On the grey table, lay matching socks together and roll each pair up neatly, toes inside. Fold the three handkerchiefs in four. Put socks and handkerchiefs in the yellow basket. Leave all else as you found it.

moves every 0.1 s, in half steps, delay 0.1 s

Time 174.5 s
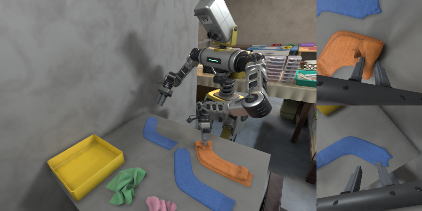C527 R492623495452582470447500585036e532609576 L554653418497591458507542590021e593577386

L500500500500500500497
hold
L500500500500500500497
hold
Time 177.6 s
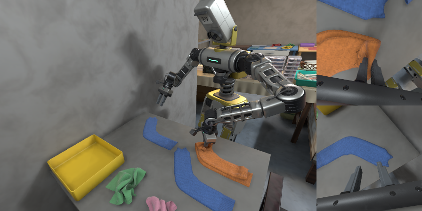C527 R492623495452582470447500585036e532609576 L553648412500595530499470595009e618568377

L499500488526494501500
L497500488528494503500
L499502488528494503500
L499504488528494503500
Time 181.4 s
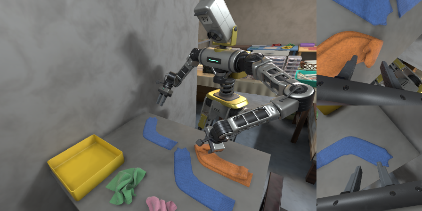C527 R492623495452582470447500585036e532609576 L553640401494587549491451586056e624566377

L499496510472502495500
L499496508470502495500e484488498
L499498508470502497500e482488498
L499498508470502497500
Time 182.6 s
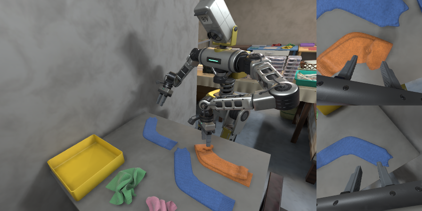C527 R492623495451582470447500585036e532609576 L552640407501599485492515599056e610565378

L501506512470500499500
L499508512472500499500
L499506508478502498500
L500504504486502499500
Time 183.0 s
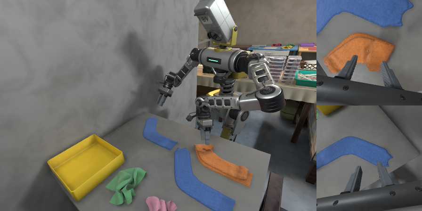C527 R492623495451582470447500585036e532609576 L552641409502594466493534594056e600568381

hold
hold
hold
L501502506500502500488
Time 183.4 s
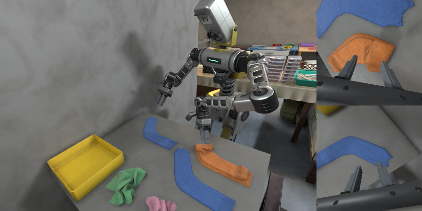C527 R492623495452582470447500585036e532609576 L552642410502591458494542591056e597569382

L505508515e487498505
L508516525500506498500e483506508
L507522529500510498500
L508528525500512500500
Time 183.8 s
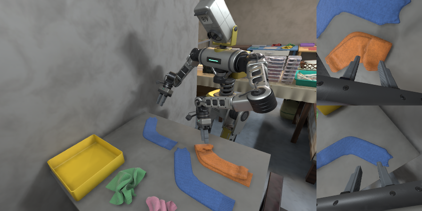C527 R492623495452582470447500585036e532609576 L553643413502591458496542591044e595570383

L506530517500510500500
L504530504500506500500
L500530496500504500500
L501524492
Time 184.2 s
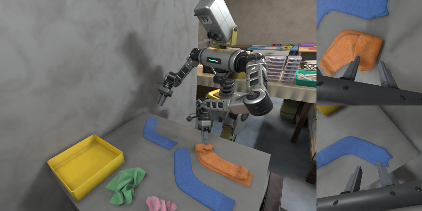C527 R492623495452582470447500585036e532609576 L554649417499591458503542591044e593574385

L499516492
hold
L500502498
hold
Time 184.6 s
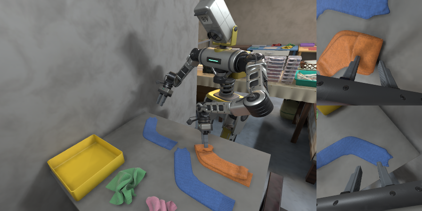C527 R492623495452582470447500585036e532609576 L554653415499591458504542591044e594575385

hold
L500500500500500500497
hold
L500500500500500500497
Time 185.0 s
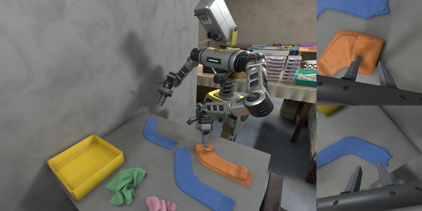C527 R492623495452582470447500585036e532609576 L554653415499591458504542591041e594575385

hold
L500500500500500500497
hold
L500500500500500500497
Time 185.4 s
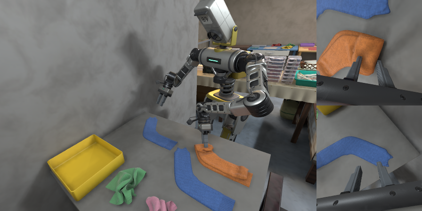C527 R492623495452582470447500585036e532609576 L554653415499591458504542591035e594575385

hold
L500500500500500500497
hold
L500500500500500500497
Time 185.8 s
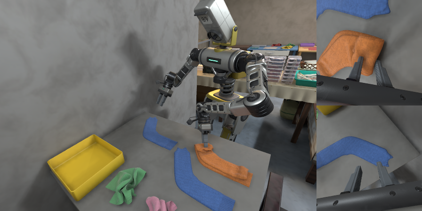C527 R492623495452582470447500585036e532609576 L554653415499591458504542590029e594575385

hold
L500500500500500500497
hold
L500500500500500500497
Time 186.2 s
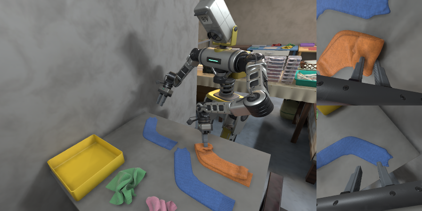C527 R492623495452582470447500585036e532609576 L554653415499591458504542590023e594575385

hold
L500500500500500500497
hold
L500500500500500500497
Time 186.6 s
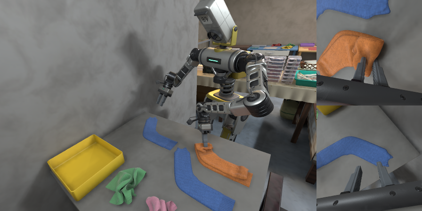C527 R492623495452582470447500585036e532609576 L554653415499591458504542590017e594575385

hold
L500500500500500500497
hold
L500500500500500500497
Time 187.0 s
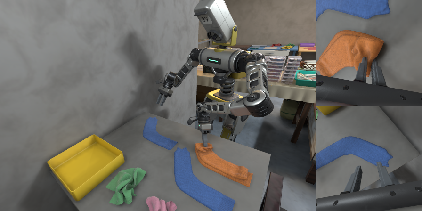C527 R492623495452582470447500585036e532609576 L554653415499591458504542590012e594575385

hold
L500500500500500500497
hold
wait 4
L500500500504500500500
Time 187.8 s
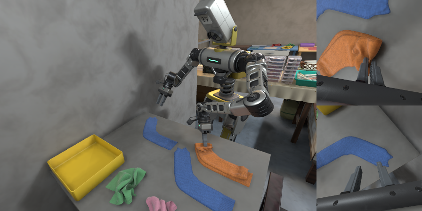C527 R492623495452582470447500585036e532609576 L554653415499591458504542590007e594575385

L500496498510500501500
L499490494518498500500
L499486492524496498500
L499486492526496499500
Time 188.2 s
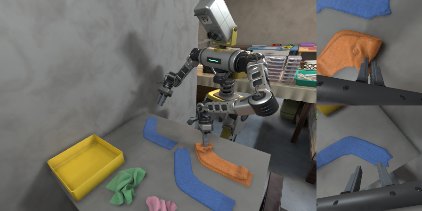C527 R492623495452582470447500585036e532609576 L554652414499594466503534594007e598573383

L499486492528496501500
L499488490528496501500
L497488488528496501500
L497490488528494501500
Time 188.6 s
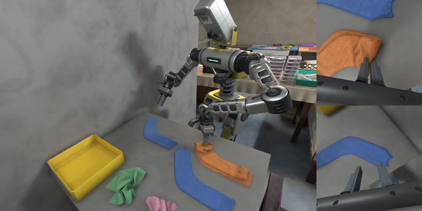C527 R492623495452582470447500585036e532609576 L554649412500599484500516599007e606569379

L499492488526492501500
L499494486526490503500
L497494486526490503500
L498494484526490503500
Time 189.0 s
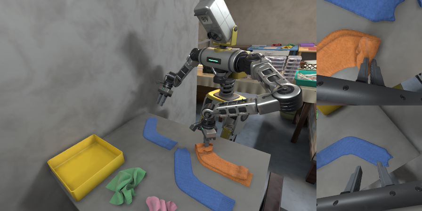C527 R492623495452582470447500585036e532609576 L553647409499600506494494600007e614567377

L500496484526490503500
L500498484526488503500
L498498484526488503500
L498500484526490503500
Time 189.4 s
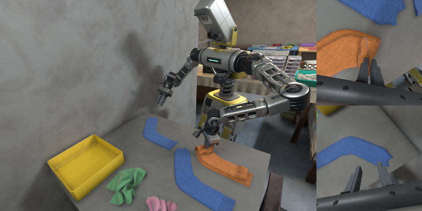C527 R492623495452582470447500585036e532609576 L553646406496597523487477596007e620566377

L500502484526488505500e514496499
L500504484525486507500
L500506482523486506500
L500510482523488506500
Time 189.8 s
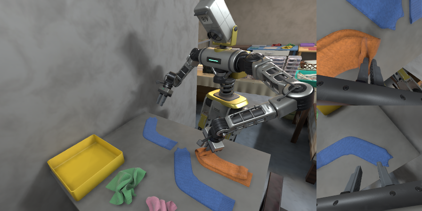C527 R492623495452582470447500585036e532609576 L553647402489590542479457588007e623566377

L500512482523488506500
L499510488518490504500
L499506494510494503500
L500504498
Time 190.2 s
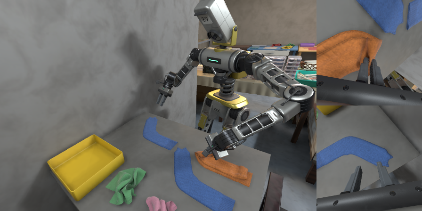C527 R492623495452582470447500585036e532609576 L552649399482583553474444579006e625568377

L500502498502498500500
hold
hold
hold
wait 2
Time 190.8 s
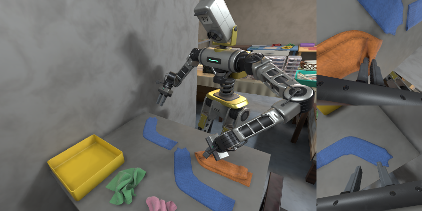C527 R492623495452582470447500585036e532609576 L553649399481582554474443578006e625569378

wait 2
L500500500500500500540
L502500496500500500540
L505498488500500500540
L508496477500500500511
L511492471
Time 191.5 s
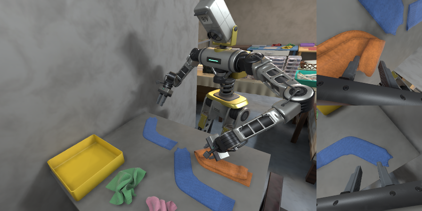C527 R492623495452582470447500585036e532609576 L553649398481582554474443578046e626569378

L508482477490500495500
L503470486479500492500
L501468494475502491500
L500472500473502491500
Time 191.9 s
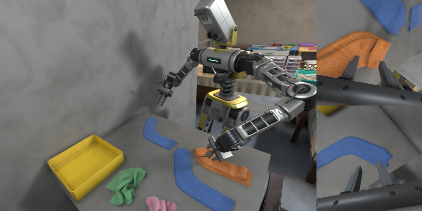C527 R492623495452582470447500585036e532609576 L555645393484586548472449582048e627566377

L497480506473504489500
L493488513471506491500
L488492519471506491500
L486492523471506491500
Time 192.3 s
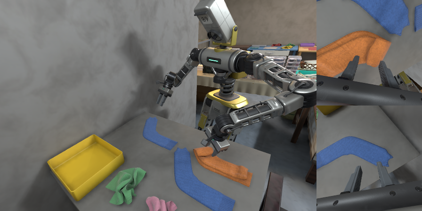C527 R492623495452582470447500585036e532609576 L554641394491595529472469591048e626563377

L486494525471506491500
L486496525471506491500e452498501
L490498521473506491500e454494501
L492500517471504493500
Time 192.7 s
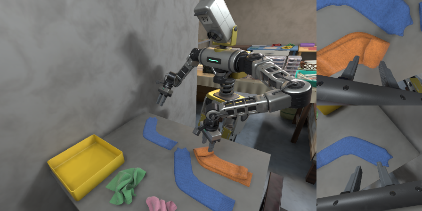C527 R492623495451582470447500585036e532609576 L551639399498600508475492596048e618563376

L494502516471502493500
L495502514471500493500
L497504512471500493500
L497506512471500493500
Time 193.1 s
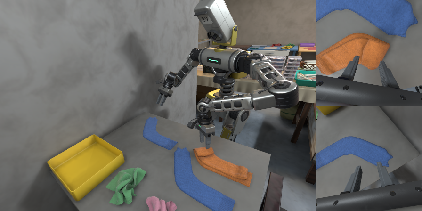C527 R492623495452582470447500585036e532609576 L550639402504599486477514596048e608563378

L499506512471500491500
L499506510471500491500
L499506506478500496500
L500504502486500499500
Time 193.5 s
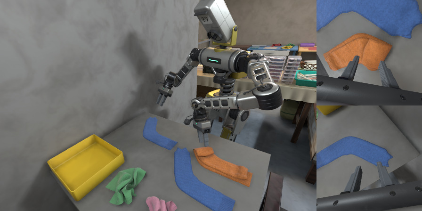C527 R492623495452582470447500585036e532609576 L549641405509593465478537591048e597565381

hold
L500500500
hold
hold
L500502502504502500532
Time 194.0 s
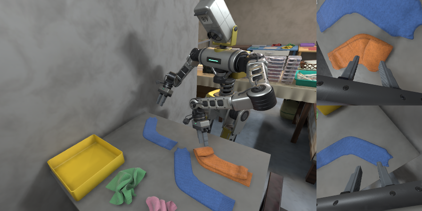C527 R492623495452582470447500585036e532609576 L549641405510591459479542588048e594566382

L502502502508502501500
L504504502514504501500
L504508502520506504500
L504514502522508504500
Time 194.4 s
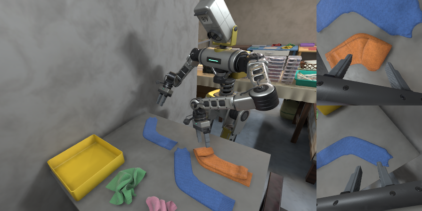C527 R492623495452582470447500585036e532609576 L549642405509593464480537591080e597566381

L504516502524508504500
L502518502524508504500
L500520502522508504500
L500524500516506504500
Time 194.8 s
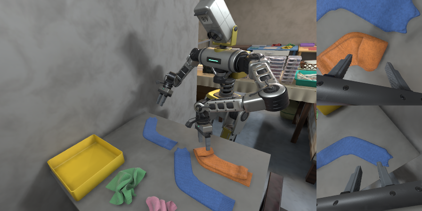C527 R492623495452582470447500585036e532609576 L550644406505597478484523596080e604566379

L502526500510504501500
L502530500
L500532500
L500526500e492506503
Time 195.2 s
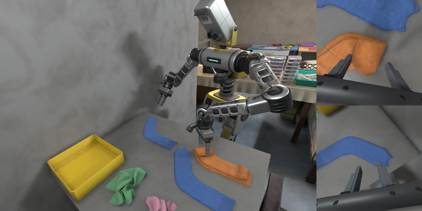C527 R492623495452582470447500585036e532609576 L550650406502599488488512598080e607568379

L500518500
hold
hold
hold
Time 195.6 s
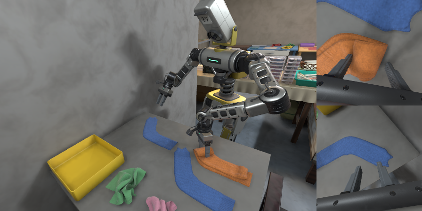C527 R492623495452582470447500585036e532609576 L550655406502599488488512598080e605569380

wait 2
L500500500500500500497
hold
L500500500500500500497
hold
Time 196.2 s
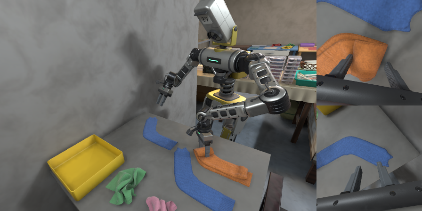C527 R492623495452582470447500585036e532609576 L550655406502599488488512598074e605569380

L500500500500500500497
hold
L500500500500500500497
hold
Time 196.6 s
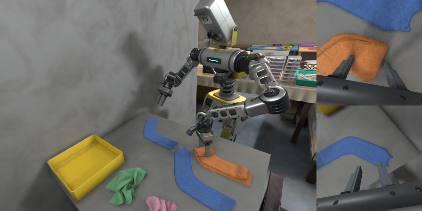C527 R492623495452582470447500585036e532609576 L550655406502599488488512598068e605569380

L500500500500500500497
hold
L500500500500500500497
hold
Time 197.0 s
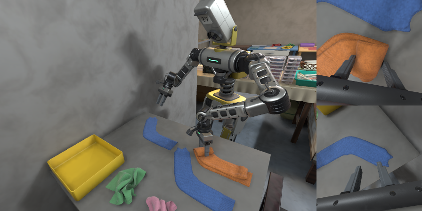C527 R492623495452582470447500585036e532609576 L550655406502599488488512598062e605569380

L500500500500500500497
hold
L500500500500500500497
hold
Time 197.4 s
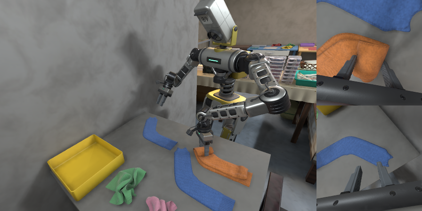C527 R492623495452582470447500585036e532609576 L550654406502599488488512598056e605569380

L500500500500500500497
hold
L500500500500500500497
hold
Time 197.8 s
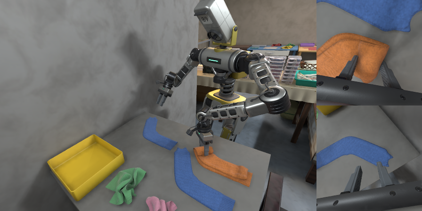C527 R492623495452582470447500585036e532609576 L550654406502599488488512598050e605569380

L500500500500500500497
hold
L500500500500500500497
hold
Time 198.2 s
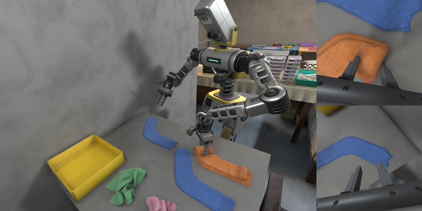C527 R492623495452582470447500585036e532609576 L550654406502599488488512598044e605569380

L500500500500500500497
hold
L500500500500500500497
hold
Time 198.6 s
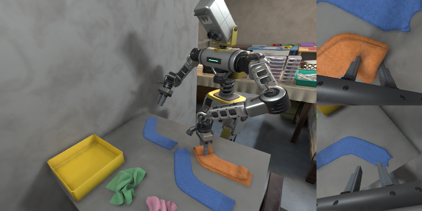C527 R492623495452582470447500585036e532609576 L550654406502599488488512598041e605569380

L500502500500500500497
hold
L500500500500500500497
hold
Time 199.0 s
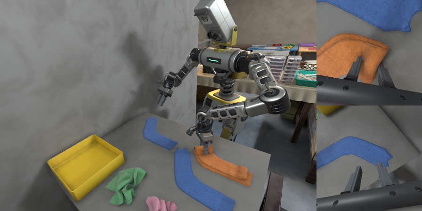C527 R492623495452582470447500585036e532609576 L550655406502599488488512598032e605569380

L500500500500500500497
hold
L500500500500500500497
hold
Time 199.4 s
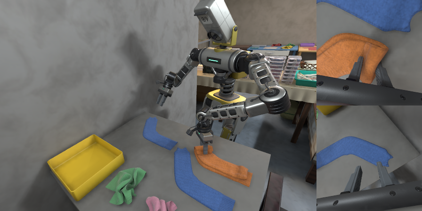C527 R492623495452582470447500585036e532609576 L550655406502599488488512598027e605569380

L500500500500500500497
hold
L500500500500500500497
hold
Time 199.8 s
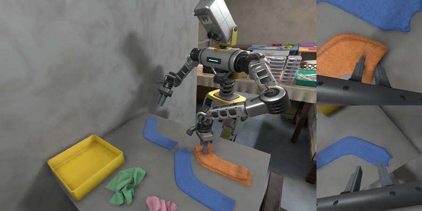C527 R492623495452582470447500585036e532609576 L550654406502599488488513598024e605569380

L500502500502500500497
hold
L500500500500500500497
hold
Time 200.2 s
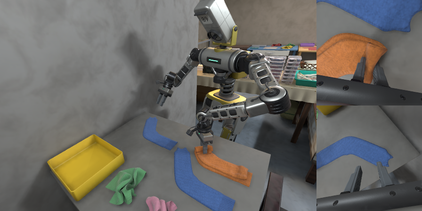C527 R492623495452582470447500585036e532609576 L550655406502599488488512599016e605569379

L500500502500500500497
hold
hold
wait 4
L500498498504498500500
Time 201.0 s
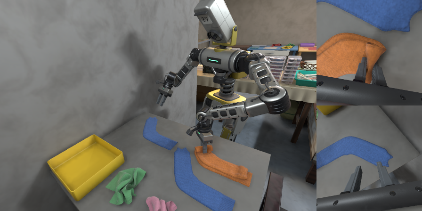C527 R492623495452582470447500585036e532609576 L550654406502599488488512599013e605569380

L501494494508494503500
L503488488514488505500
L503482486522486506500
L506482484524484504500
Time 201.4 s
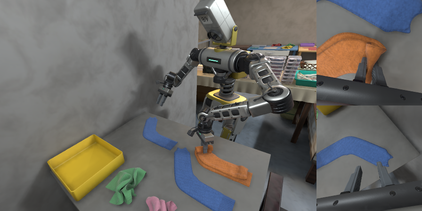C527 R492623495452582470447500585036e532609576 L550653405501600494483506598013e609568379

L506486484524484504500
L506490484523482506500
L504492482521482510500
L506494482521480510500
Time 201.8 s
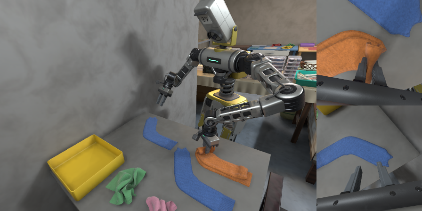C527 R492623495452582470447500585036e532609576 L551650402496599512471488595013e617566377

L506494482521480510500
L508496485519480508500
L508496485519480508500
L508498485521480510500
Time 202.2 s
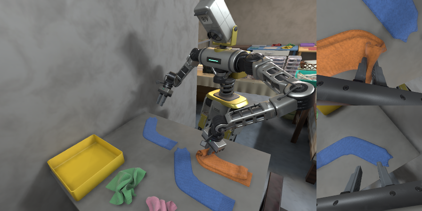C527 R492623495452582470447500585036e532609576 L553649398486596525459472587013e625565377

L508498485521480510500
L510498485519480510500
L510500485517480512500
L510502485517480516500
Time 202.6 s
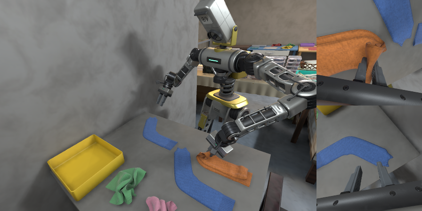C527 R492623495452582470447500585036e532609576 L555648395475590536450456574013e632565377

L510504485517480516500
L512504485517480514500
L510504485517480514500
L512506485515480516500
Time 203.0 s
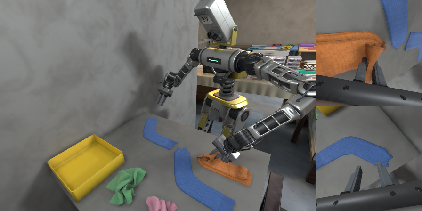C527 R492623495452582470447500585036e532609576 L557649391460581542445442560013e638564378

L511506487515480516500
L509504489511486511500
L505504490507490507500
hold
